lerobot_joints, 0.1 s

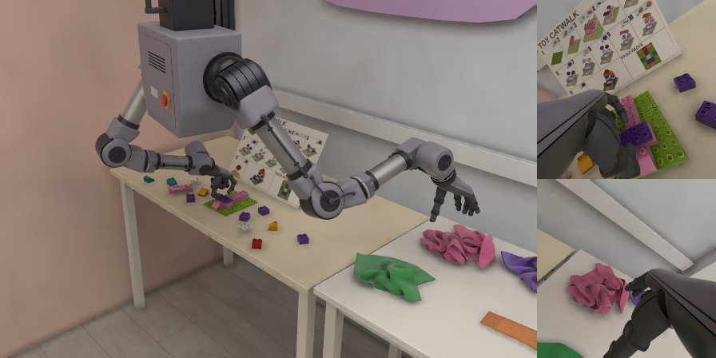R joints 23 23 87 24 -73 -1, 592 -425 195, 0 0 -100, 100 0 0, 96, tips 15 -12 123, 26 105 124, 5 106 125, -16 106 122, -40 102 103. L joints -41 3 116 -15 -42 34, 241 312 26, 1 -4 -100, -93 -37 1, 20, tips 16 -22 109, 23 -70 110, 5 -44 73, -11 -40 65, -27 -38 59. Torso joints 528. Base. Camera -551 -1328 910, 47 78 -41, 86 -51 1
{"right_j1.pos": 22.7, "right_j2.pos": 23.4, "right_j3.pos": 87.4, "right_j4.pos": 23.6, "right_j5.pos": -73.3, "right_j6.pos": -1.1, "right_grip.pos": 100, "right_thumb_x.pos": 15.0, "right_thumb_y.pos": -12.1, "right_thumb_z.pos": 123.1, "right_index_x.pos": 25.9, "right_index_y.pos": 105.4, "right_index_z.pos": 124.4, "right_middle_x.pos": 5.0, "right_middle_y.pos": 106.3, "right_middle_z.pos": 125.3, "right_ring_x.pos": -16.1, "right_ring_y.pos": 106.2, "right_ring_z.pos": 121.7, "right_little_x.pos": -39.7, "right_little_y.pos": 102.0, "right_little_z.pos": 103.2, "left_j1.pos": -40.8, "left_j2.pos": 3.3, "left_j3.pos": 116.1, "left_j4.pos": -15.2, "left_j5.pos": -41.6, "left_j6.pos": 33.6, "left_grip.pos": 21, "left_thumb_x.pos": 15.8, "left_thumb_y.pos": -22.0, "left_thumb_z.pos": 108.6, "left_index_x.pos": 23.0, "left_index_y.pos": -70.5, "left_index_z.pos": 109.5, "left_middle_x.pos": 5.0, "left_middle_y.pos": -43.7, "left_middle_z.pos": 73.3, "left_ring_x.pos": -11.3, "left_ring_y.pos": -40.1, "left_ring_z.pos": 65.4, "left_little_x.pos": -27.1, "left_little_y.pos": -37.7, "left_little_z.pos": 58.9, "t1.pos": 527.6, "forward.pos": 0.0, "left.pos": 0.0, "turn_left.pos": 0.0}

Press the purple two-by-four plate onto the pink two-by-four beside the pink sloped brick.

{"right_j1.pos": 22.7, "right_j2.pos": 23.4, "right_j3.pos": 87.4, "right_j4.pos": 23.6, "right_j5.pos": -73.3, "right_j6.pos": -1.1, "right_grip.pos": 100, "right_thumb_x.pos": 15.0, "right_thumb_y.pos": -12.0, "right_thumb_z.pos": 123.1, "right_index_x.pos": 25.9, "right_index_y.pos": 105.4, "right_index_z.pos": 124.4, "right_middle_x.pos": 5.0, "right_middle_y.pos": 106.3, "right_middle_z.pos": 125.3, "right_ring_x.pos": -16.1, "right_ring_y.pos": 106.2, "right_ring_z.pos": 121.8, "right_little_x.pos": -39.7, "right_little_y.pos": 102.0, "right_little_z.pos": 103.2, "left_j1.pos": -40.8, "left_j2.pos": 3.3, "left_j3.pos": 116.1, "left_j4.pos": -15.2, "left_j5.pos": -41.6, "left_j6.pos": 33.7, "left_grip.pos": 10, "left_thumb_x.pos": 15.8, "left_thumb_y.pos": -30.0, "left_thumb_z.pos": 108.6, "left_index_x.pos": 22.0, "left_index_y.pos": -61.5, "left_index_z.pos": 109.5, "left_middle_x.pos": 5.0, "left_middle_y.pos": -43.8, "left_middle_z.pos": 74.2, "left_ring_x.pos": -11.4, "left_ring_y.pos": -40.1, "left_ring_z.pos": 65.8, "left_little_x.pos": -27.2, "left_little_y.pos": -37.3, "left_little_z.pos": 59.9, "t1.pos": 527.6, "forward.pos": -0.1, "left.pos": 0.1, "turn_left.pos": 0.0}
